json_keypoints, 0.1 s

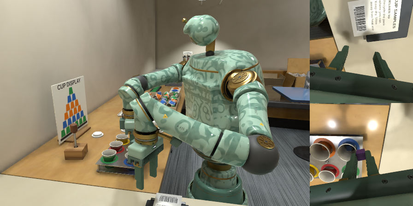R 468 123 128, 0 0 -100, 24 97 0, 19. L 472 336 132, 1 0 -100, 75 66 0, 57. Base. Camera 609 872 518, -28 -92 -28, -96 29 -1
{"right": {"points": [468.6, 122.5, 248.3, 463.6, 103.7, 128.2, 473.1, 142.0, 128.3]}, "left": {"points": [471.6, 336.5, 252.3, 501.3, 361.7, 132.4, 443.3, 311.1, 132.2]}, "base": [0.0, 0.0, 0.000]}

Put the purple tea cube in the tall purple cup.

{"right": {"points": [468.7, 122.4, 248.2, 464.2, 105.6, 128.2, 472.7, 140.0, 128.3]}, "left": {"points": [471.6, 336.9, 252.2, 501.3, 362.1, 132.4, 443.3, 311.4, 132.1]}, "base": [-1.2, -1.2, -0.003]}
